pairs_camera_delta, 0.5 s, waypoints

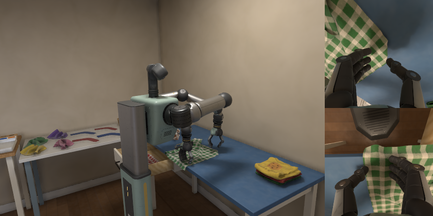R 175 376 1535, 3 97 23, -53 -18 83, 49, tips 0 -34 145, 23 32 147, 0 32 147, -23 33 147. L 416 293 1676, -5 97 23, 95 11 -28, 36, tips 0 27 144, 23 -26 146, 0 -27 146, -23 -26 146. Base. Camera 1559, -5 -98 -21

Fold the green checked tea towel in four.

R: position x=-10 y=+10 z=-5 grip=+1 thumb thumb_x=+0 thumb_y=+0 thumb_z=+0 index index_x=+0 index_y=+0 index_z=+0 middle middle_x=+0 middle_y=+0 middle_z=+0 ring ring_x=+0 ring_y=+0 ring_z=+0 | L: position x=+3 y=+47 z=+8 rotation rx=+0.5 ry=-4.8 rz=-0.8 grip=-3 thumb thumb_x=+0 thumb_y=+0 thumb_z=+0 index index_x=+0 index_y=+1 index_z=+1 middle middle_x=+0 middle_y=+2 middle_z=+0 ring ring_x=+0 ring_y=+2 ring_z=+0 | base forward=+0 left=+0 turn_left=+0.0
